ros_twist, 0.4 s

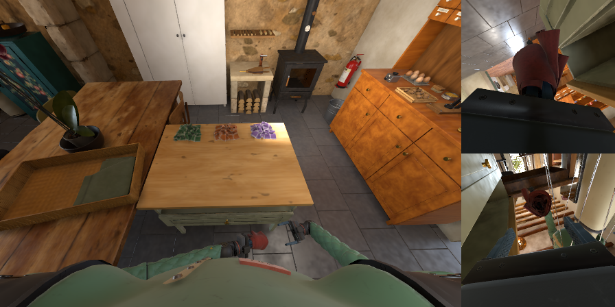R 369 -321 563, -24 94 22, -97 -23 -7, 99. L 322 -149 607, 30 -88 -38, 78 -1 63, 4. Base. Head 0 50. Camera 133 -3 1608, 64 0 -77, 0 -100 0

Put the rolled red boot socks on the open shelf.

right_twist: {linear: {x: -0.008, y: 0.077, z: 0.001}, angular: {x: 0.28, y: -0.48, z: -0.16}}
right_gripper: {position: 0.105}
left_twist: {linear: {x: 0.000, y: 0.000, z: 0.000}, angular: {x: 0.00, y: 0.00, z: 0.00}}
left_gripper: {position: 0.000}
cmd_vel: {linear: {x: 0.000, y: 0.000}, angular: {z: 0.000}}
head: {pan: 0.00, tilt: 0.00}
